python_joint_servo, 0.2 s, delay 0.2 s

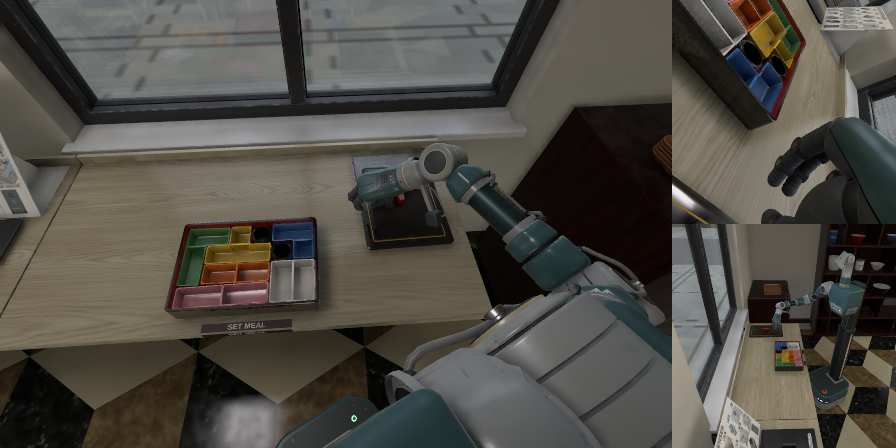R joints -4 51 3 99 83 -58 -74, 482 -330 102, 34 -5 -94, 42 90 10, 18, tips 15 30 124, 24 63 126, 6 63 125, -10 40 66, -22 39 59. Torso joints 752. Base. Head -29 56. Camera 114 -40 701, 49 -27 -83, -49 -87 0
arm.servo_j([-0.076, 0.885, 0.047, 1.723, 1.443, -1.018, -1.291])
arm.gripper.move(0.018)
arm.move_thumb(0.015, 0.030, 0.124)
arm.move_index(0.024, 0.063, 0.126)
arm.move_middle(0.006, 0.063, 0.125)
arm.move_ring(-0.010, 0.040, 0.066)
arm.move_little(-0.022, 0.039, 0.059)
torso.move(0.752)
base.move(0.000, 0.000, 0.000)
head.move(-0.508, 0.975)

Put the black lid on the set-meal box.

arm.servo_j([0.091, 0.923, 0.049, 1.382, 1.588, -1.146, -1.576])
arm.move_index(0.023, 0.064, 0.126)
arm.move_little(-0.021, 0.039, 0.059)
